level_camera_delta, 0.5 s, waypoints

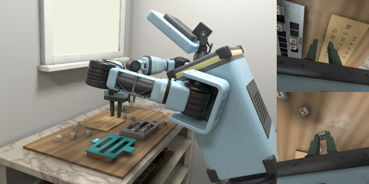R -21 375 1467, 0 100 1, 100 0 8, 17. L -92 384 1209, 1 100 0, -91 1 41, 27. Base. Camera 471, 1 21 98, 100 -5 0

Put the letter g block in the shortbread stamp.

R530501315500544500495 L355508520500498501500
